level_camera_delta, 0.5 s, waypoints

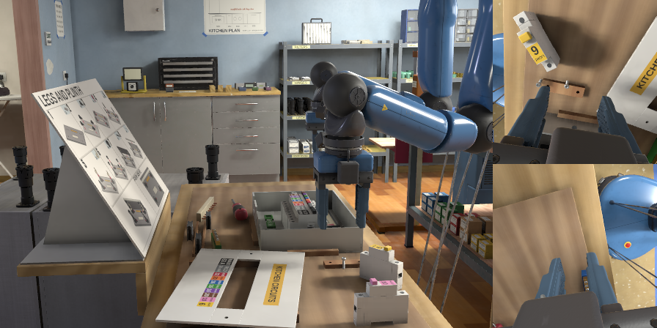R 211 298 1539, 0 100 0, 100 0 -3, 29. L 165 303 948, 0 100 1, -100 0 -8, 59. Base. Camera 414, 0 20 98, 100 1 0

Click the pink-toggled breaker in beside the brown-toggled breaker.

R500500500 L530499305499497499500 B500500500
